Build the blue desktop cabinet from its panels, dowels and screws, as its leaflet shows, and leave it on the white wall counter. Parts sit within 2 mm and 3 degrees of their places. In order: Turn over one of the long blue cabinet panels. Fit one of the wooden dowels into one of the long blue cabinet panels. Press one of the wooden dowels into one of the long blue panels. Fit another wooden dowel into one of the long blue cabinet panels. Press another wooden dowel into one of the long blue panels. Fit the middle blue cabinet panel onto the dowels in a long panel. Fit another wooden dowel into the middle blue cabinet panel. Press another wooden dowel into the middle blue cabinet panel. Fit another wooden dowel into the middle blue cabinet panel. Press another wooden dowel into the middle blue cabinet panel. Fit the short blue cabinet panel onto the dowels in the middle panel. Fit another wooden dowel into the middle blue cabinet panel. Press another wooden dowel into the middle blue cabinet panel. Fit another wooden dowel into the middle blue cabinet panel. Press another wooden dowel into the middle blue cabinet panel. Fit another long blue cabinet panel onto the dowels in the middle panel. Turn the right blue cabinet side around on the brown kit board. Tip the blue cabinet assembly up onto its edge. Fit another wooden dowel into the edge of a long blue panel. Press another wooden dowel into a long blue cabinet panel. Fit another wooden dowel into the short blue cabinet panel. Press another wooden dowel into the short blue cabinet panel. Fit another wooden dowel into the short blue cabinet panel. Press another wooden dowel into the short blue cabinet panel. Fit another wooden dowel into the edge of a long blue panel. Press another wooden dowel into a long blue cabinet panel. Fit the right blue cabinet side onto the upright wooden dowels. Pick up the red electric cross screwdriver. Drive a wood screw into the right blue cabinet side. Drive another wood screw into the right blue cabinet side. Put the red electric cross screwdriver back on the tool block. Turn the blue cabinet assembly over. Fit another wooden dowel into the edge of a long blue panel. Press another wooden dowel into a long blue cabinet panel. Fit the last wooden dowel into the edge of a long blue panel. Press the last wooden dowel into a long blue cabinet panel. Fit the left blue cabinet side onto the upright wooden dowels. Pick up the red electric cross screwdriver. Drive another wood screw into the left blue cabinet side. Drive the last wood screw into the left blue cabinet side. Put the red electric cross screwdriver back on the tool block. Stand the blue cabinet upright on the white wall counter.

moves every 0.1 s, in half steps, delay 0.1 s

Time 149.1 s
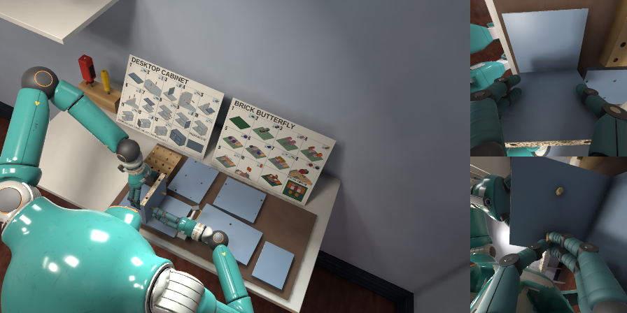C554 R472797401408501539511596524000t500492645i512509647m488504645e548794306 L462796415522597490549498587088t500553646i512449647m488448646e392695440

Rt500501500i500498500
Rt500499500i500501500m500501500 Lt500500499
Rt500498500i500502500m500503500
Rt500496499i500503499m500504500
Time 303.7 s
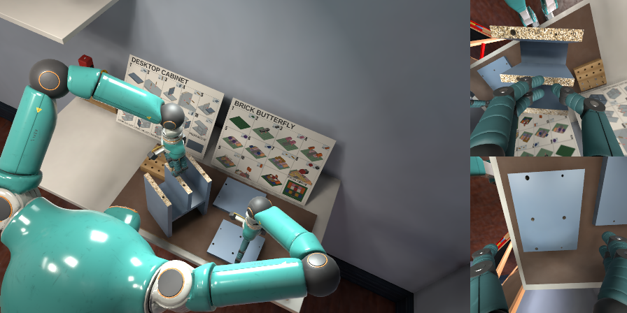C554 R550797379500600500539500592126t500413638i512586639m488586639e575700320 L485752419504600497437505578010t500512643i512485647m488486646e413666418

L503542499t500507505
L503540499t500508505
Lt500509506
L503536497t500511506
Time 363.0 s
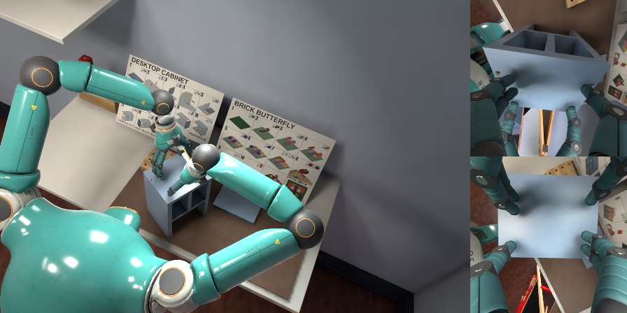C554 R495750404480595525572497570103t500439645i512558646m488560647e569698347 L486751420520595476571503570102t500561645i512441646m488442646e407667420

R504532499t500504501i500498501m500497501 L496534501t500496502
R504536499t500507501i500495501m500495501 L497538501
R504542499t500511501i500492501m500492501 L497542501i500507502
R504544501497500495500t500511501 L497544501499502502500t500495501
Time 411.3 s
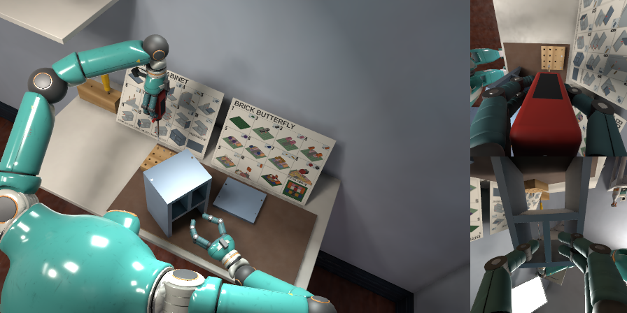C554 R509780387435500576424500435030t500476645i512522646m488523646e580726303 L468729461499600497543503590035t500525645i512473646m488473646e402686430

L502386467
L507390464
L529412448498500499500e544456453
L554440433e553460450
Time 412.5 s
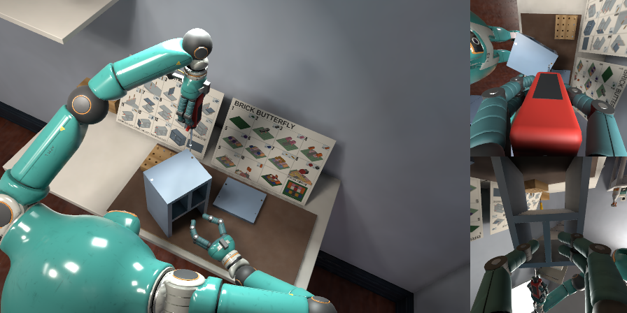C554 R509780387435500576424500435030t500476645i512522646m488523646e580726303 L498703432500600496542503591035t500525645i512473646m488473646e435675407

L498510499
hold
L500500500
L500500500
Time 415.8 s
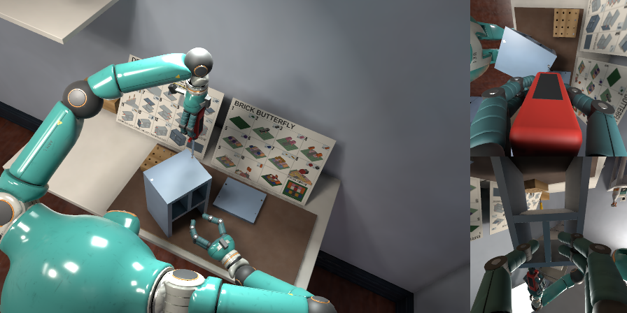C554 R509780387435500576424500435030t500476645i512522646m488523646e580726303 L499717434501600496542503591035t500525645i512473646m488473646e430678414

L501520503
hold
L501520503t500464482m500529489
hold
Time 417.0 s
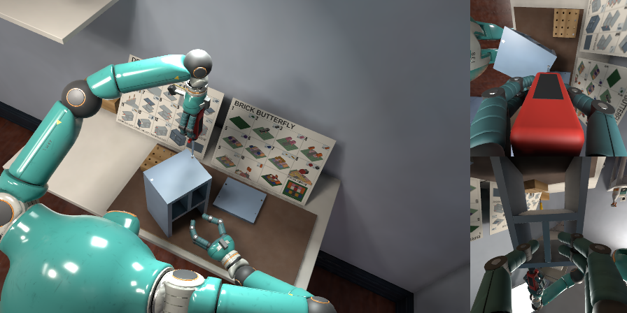C554 R509780387435500576424500435030t500476645i512522646m488523646e580726303 L499718434501600497541503591035t500525644i512473646m488473646e429678415

L502520501
L502520501
hold
L503522503
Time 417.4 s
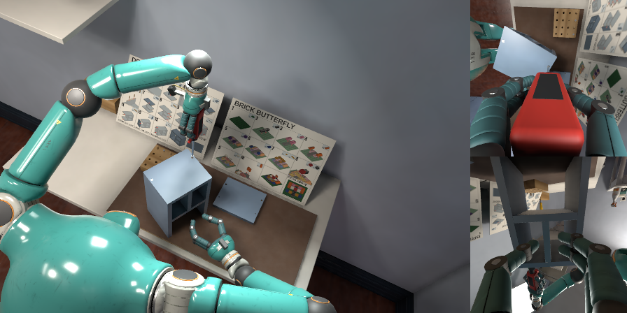C554 R509780387435500576424500435030t500476645i512522646m488523646e580726303 L499718433501600497541503591035t500525644i512473646m488473646e429678415

hold
hold
hold
L501522503
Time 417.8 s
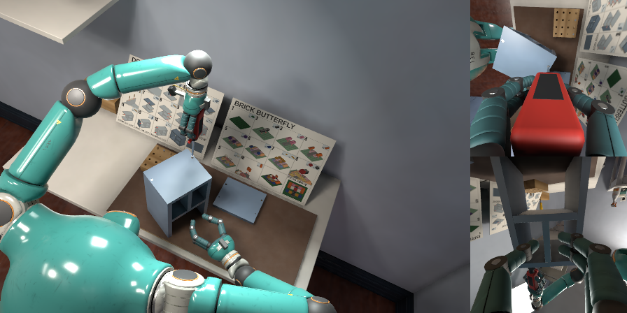C554 R509780387435500576424500435030t500476645i512522646m488523646e580726303 L499719434501600497541503591035t500525644i512473646m488473646e429678415

hold
hold
L504522501
hold
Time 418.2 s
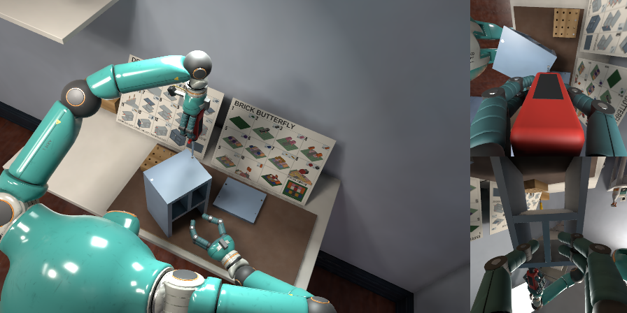C554 R509780387435500576424500435030t500476645i512522646m488523646e580726303 L499719434501600497541503591035t500525644i512473646m488473646e429678415

hold
L501522503
L501522503
hold
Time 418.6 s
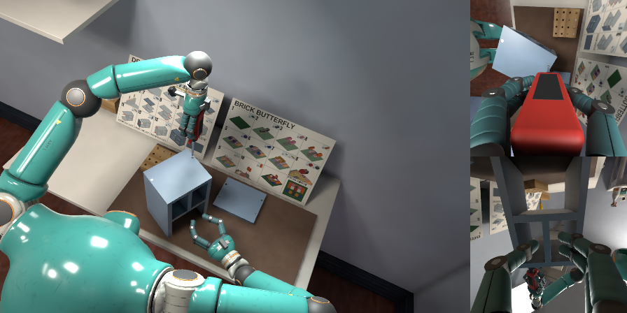C554 R509780387435500576424500435030t500476645i512522646m488523646e580726303 L499719433501600497541503591035t500525644i512473646m488473646e428678415

L503522503
L503524503
hold
L501522503
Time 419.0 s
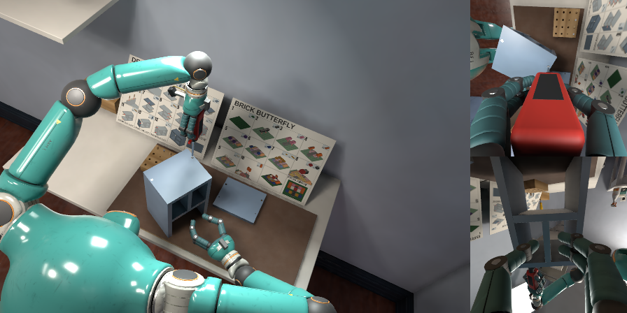C554 R509780387435500576424500435030t500476645i512522646m488523646e580726303 L499719434501600497541503591035t500525644i512473646m488474646e429678415

hold
hold
hold
L501522503
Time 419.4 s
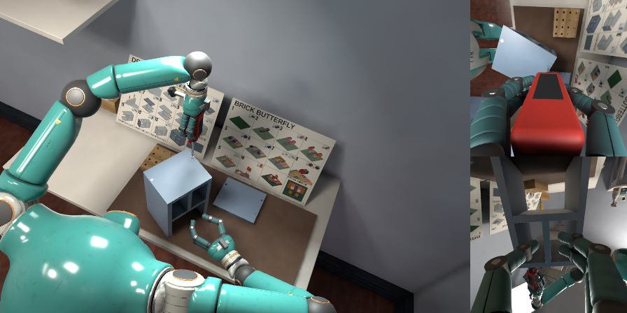C554 R509780387435500576424500435030t500476645i512522646m488523646e580726303 L499720434501600497541503591035t500525644i512473646m488474646e428678415

hold
L503522503
hold
L504524501
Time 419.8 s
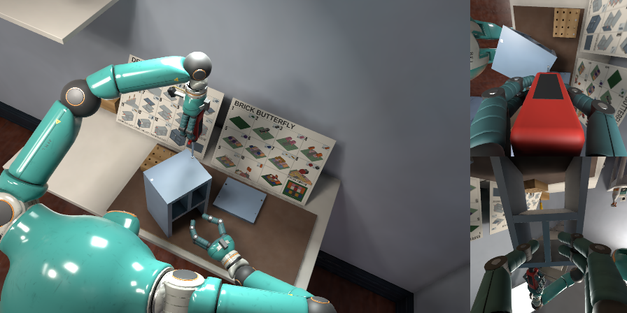C554 R509780387435500576424500435030t500476645i512522646m488523646e580726303 L499720434501600497541503591035t500525644i512473646m488474646e428678415

hold
L501522503
hold
hold
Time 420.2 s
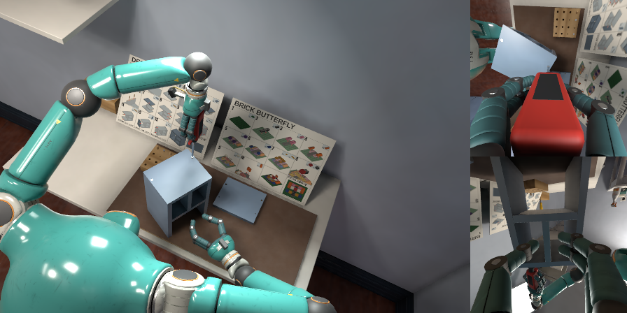C554 R509780387435500576424500435030t500476645i512522646m488523646e580726303 L499720433501600497541503591035t500525644i512473646m488474646e428678415

hold
hold
L501522503
hold
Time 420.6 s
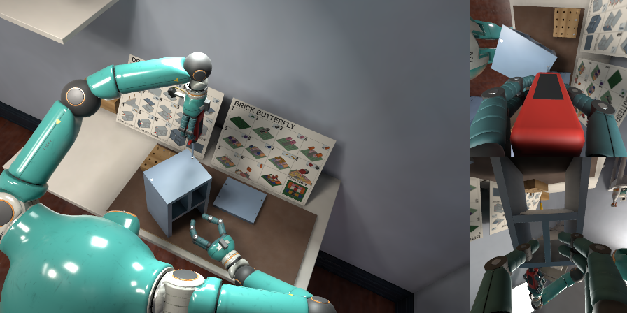C554 R509780387435500576424500435030t500476645i512522646m488523646e580726303 L499720434501600497541503591035t500525644i512473646m488474646e428678416

hold
L503524503
hold
hold
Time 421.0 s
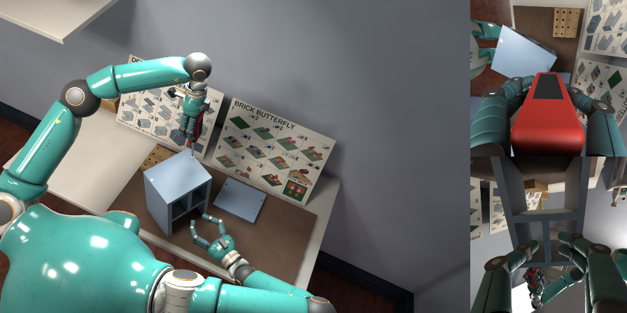C554 R509780387435500576424500435030t500476645i512522646m488523646e580726303 L499720434501600497540503591035t500525644i512473646m488474646e428679416

hold
hold
hold
L502524501
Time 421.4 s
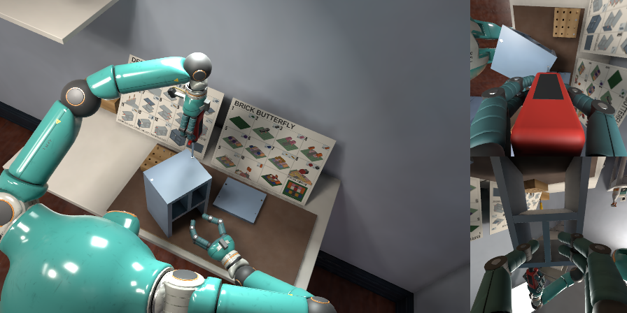C554 R509780387435500576424500435030t500476645i512522646m488523646e580726303 L499720434501600497540503591035t500525644i512473646m488474646e428679416

hold
hold
hold
hold
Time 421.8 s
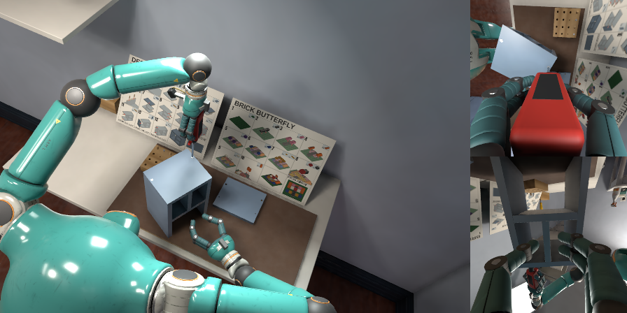C554 R509780387435500576424500435030t500476645i512522646m488523646e580726303 L499721433501600497540503591035t500525644i512473646m488474646e428679416

hold
hold
L503522503
hold
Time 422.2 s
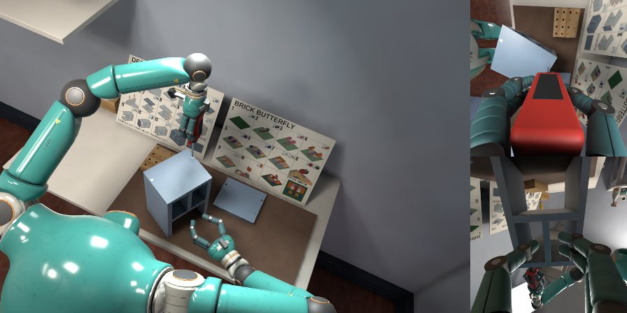C554 R509780387435500576424500435030t500476645i512522646m488523646e580726303 L499721433501600497540502591035t500525644i512473646m488474646e428679416

L503524503
hold
hold
hold
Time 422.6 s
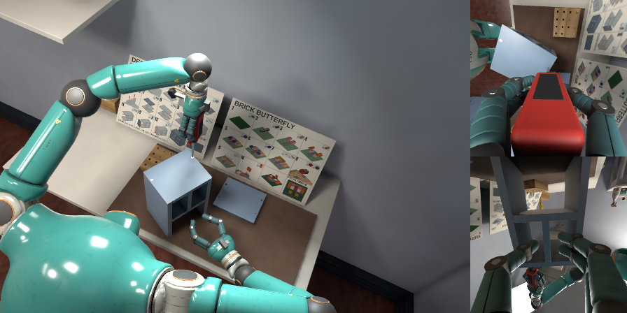C554 R509780387435500576424500435030t500476645i512522646m488523646e580726303 L499721434501600497540503591035t500525644i512473646m488474646e428679416

hold
hold
hold
L502524501
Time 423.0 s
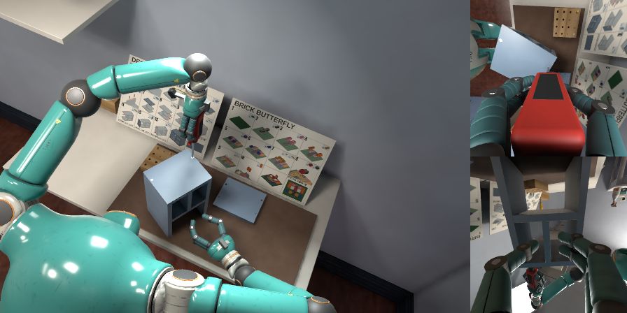C554 R509780387435500576424500435030t500476645i512522646m488523646e580726303 L499721434501600497540503591035t500525644i512473646m488474646e428679416

hold
hold
hold
hold
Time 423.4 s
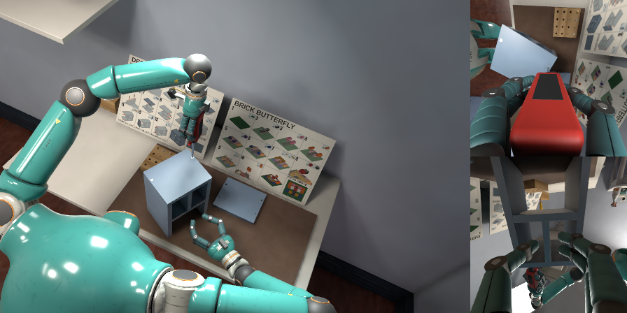C554 R509780387435500576424500435030t500476645i512522646m488523646e580726303 L499721433501600497540502591035t500525644i512473646m488474646e428679416

hold
hold
hold
hold
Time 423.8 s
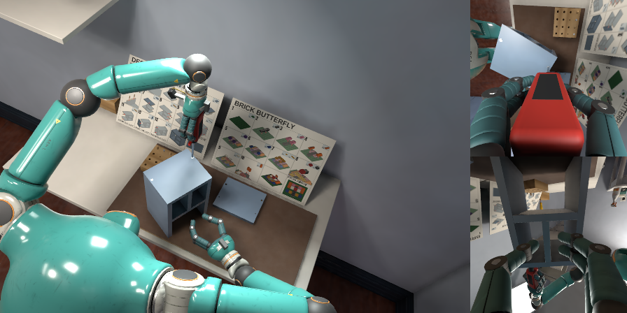C554 R509780387435500576424500435030t500476645i512522646m488523646e580726303 L499721433501600497540502592035t500525644i512473646m488474646e428679416

hold
hold
hold
hold
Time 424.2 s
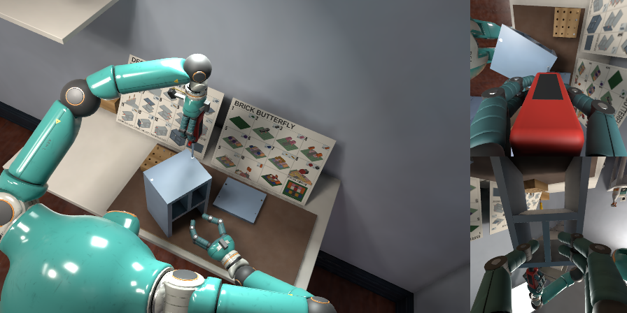C554 R509780387435500576424500435030t500476645i512522646m488523646e580726303 L499721433501600497540502592035t500525644i512473646m488474646e428679416

hold
hold
hold
hold
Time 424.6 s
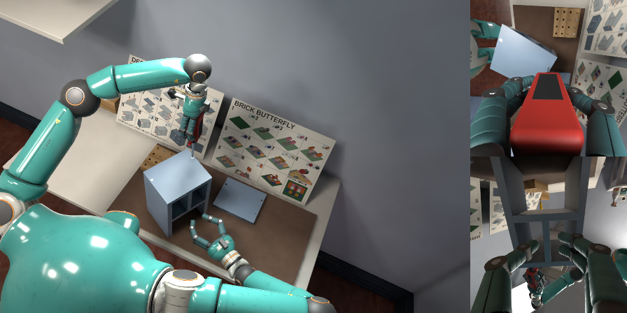C554 R509780387435500576424500435030t500476645i512522646m488523646e580726303 L499721433501600497540502592035t500525644i512473646m488474646e428679416

hold
hold
L503524503
hold
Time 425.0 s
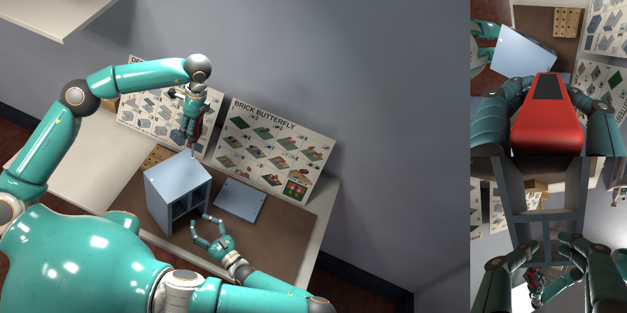C554 R509780387435500576424500435030t500476645i512522646m488523646e580726303 L499721433501600497540502592035t500525644i512473646m488474646e428679416

hold
hold
hold
hold
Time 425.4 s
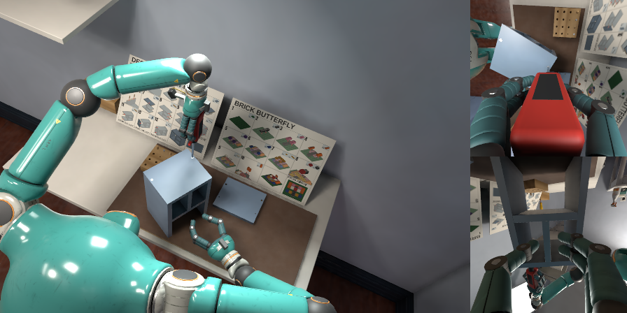C554 R509780387435500576424500435030t500476645i512522646m488523646e580726303 L499721434501600497540503592035t500525644i512473646m488474645e428679416

hold
hold
L497488501
L487454500499502502500
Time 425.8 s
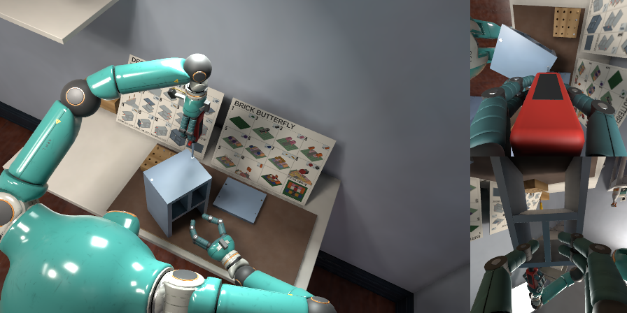C554 R509780387435500576424500435030t500476645i512522646m488523646e580726303 L499721434501600497540503592035t500525644i512473646m488474645e428679416

L451440497500496500500
L408450492501490498500
L381472492503486499500
L378492496500484500500
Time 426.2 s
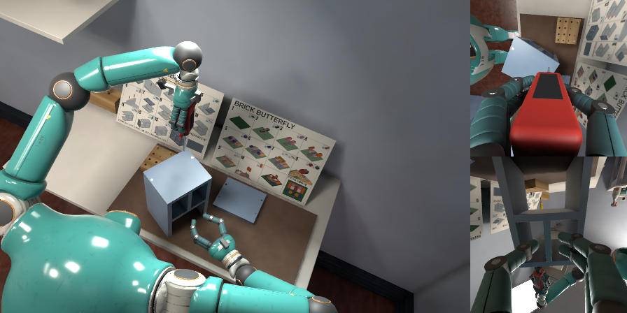C554 R509780387435500576424500435030t500476645i512522646m488523646e580726303 L489711433501600497537503593035t500525644i512473646m488473646e418673417

L386518504499484502500e380490515
L395544514499486502500e387504513
L402564520499486502500
L406576527499486502500
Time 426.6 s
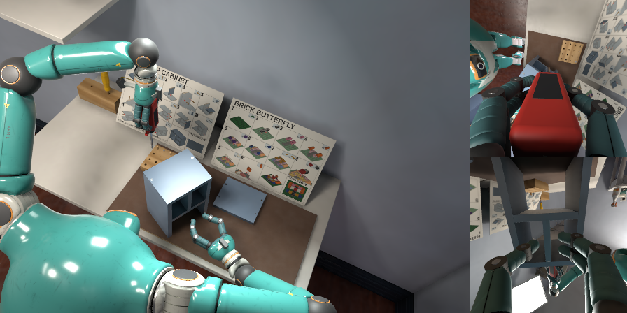C554 R509780387435500576424500435030t500476645i512522646m488523646e580726303 L463714433501600498526502597035t500525644i512473646m488473646e390670420

L409580530497486501500
L410574528500488500500
L410574527500488500500
L409576524499486502500
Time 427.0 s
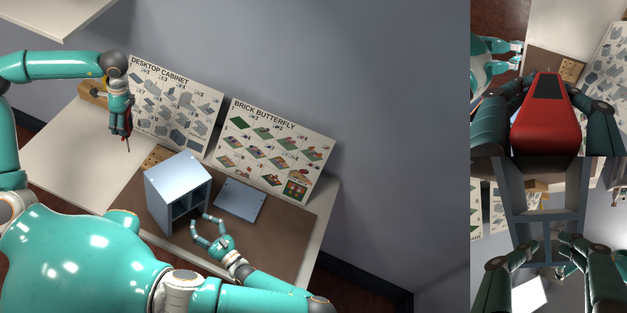C554 R509780387435500576424500435030t500476645i512522646m488523646e580726303 L443731439501600497516502599035t500525644i512473646m488473646e369678423

L408576526499486502500e424536487
L410576528500488500500e425538479
L410576527500488500500e431540479
L411574525499486502500e438542479
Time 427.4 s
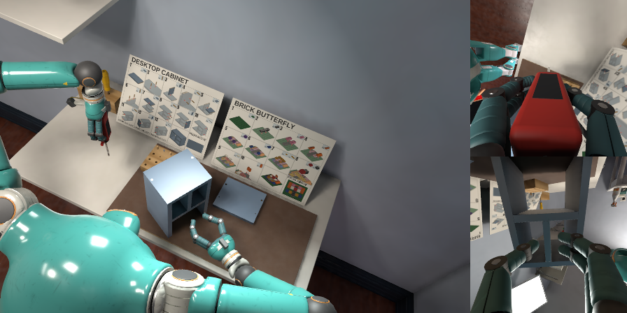C554 R509780387435500576424500435030t500476645i512522646m488523646e580726303 L423748445502600497506502600035t500525644i512473646m488473646e352686420

L424556522501488503500e449528476
L440550517499492502500e464520481
L459536512500494500500
L472524508500496500500
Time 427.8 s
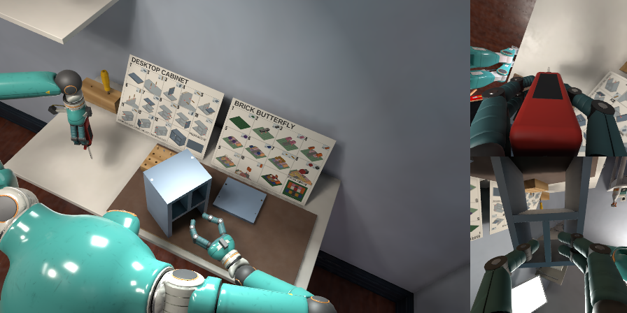C554 R509780387435500576424500435030t500476645i512522646m488523646e580726303 L406762450501600497498503600035t500525644i512473646m488473646e340694415

L484510503
hold
hold
hold
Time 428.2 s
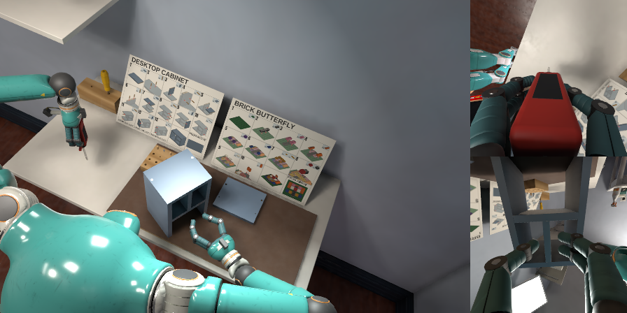C554 R509780387435500576424500435030t500476645i512522646m488523646e580726303 L402765451501600497496503600035t500525644i512473646m488473646e338695413

hold
hold
Le497510503
Le496516505
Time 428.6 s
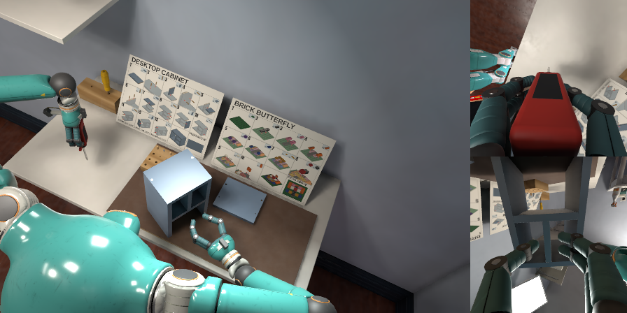C554 R509780387435500576424500435030t500476645i512522646m488523646e580726303 L402765451501600497496503600035t500525644i512473646m488473646e338695414

Le494522506
Le492524506
Le492522506
Le496518507
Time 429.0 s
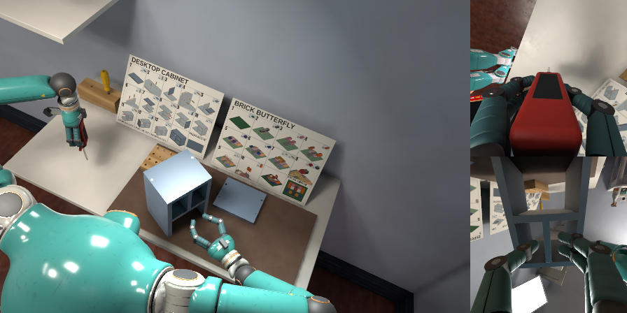C554 R509780387435500576424500435030t500476645i512522646m488523646e580726303 L402765451501600497496503600035t500525644i512473646m488473646e336701415

Le496520507
Re501500498 Le496524505
Re499502497 L497498501e496524505
Le495522503
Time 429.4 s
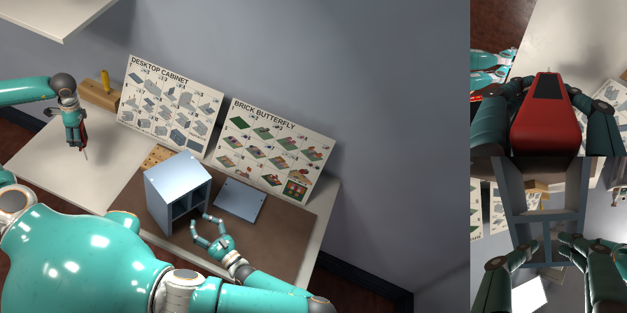C554 R509780387435500576424500435030t500476645i512522646m488523646e580726303 L402765451501600497496503600035t500525644i512473646m488473646e336705416

Le500528508
L501498498500498500500
L500496500
hold
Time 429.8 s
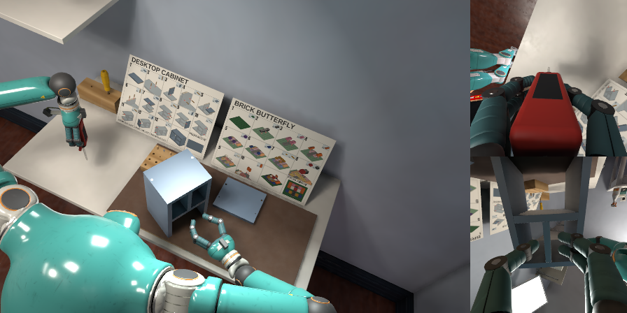C554 R509780387435500576424500435030t500476645i512522646m488523646e580726303 L402765451501600497496503600035t500525644i512473646m488473646e335709417

hold
hold
B500501499
B501504494
B502510486
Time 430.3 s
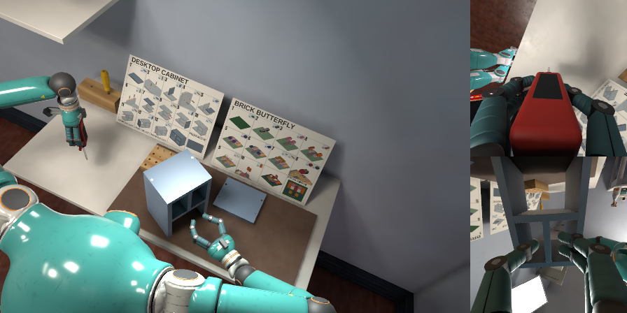C554 R509780387436500576424500436030t500476645i512522646m488523646e580726303 L402765451501600497496503600035t500525644i512473646m488473646e335709417

B503516477
B504521470
B506525463
B507528457
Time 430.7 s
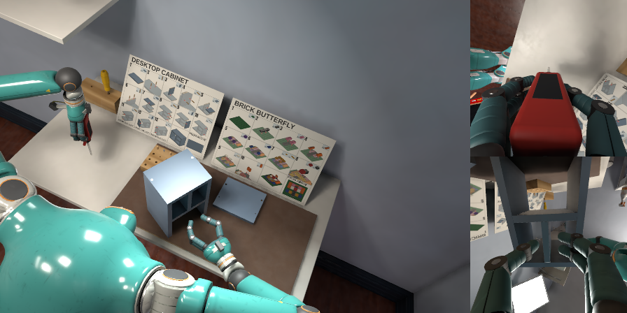C554 R507780386441500581419500441030t500476645i512522646m488523646e573726298 L405765458501600497503503600035t500525644i512473646m488473646e336709427

B507531453
B508534450
B508535448
B508536447
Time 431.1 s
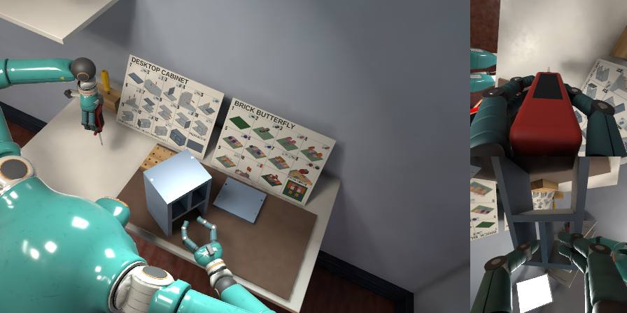C554 R503780384454500589411500454030t500476645i512522646m488523646e557726288 L413765470501600497518503598035t500525644i512473646m488473646e340709449

B508535448
B508533450
B508531454
B507528459
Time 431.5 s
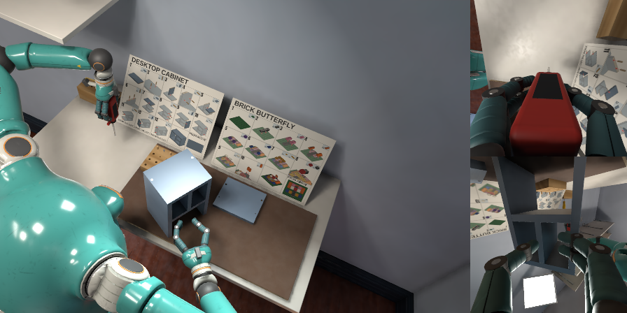C554 R498780384470500595405500470030t500476645i512522646m488523646e532726278 L424765484500600497534503594035t500525644i512473646m488473646e350709478

B505523465
B504519472
B503514479
B502508487
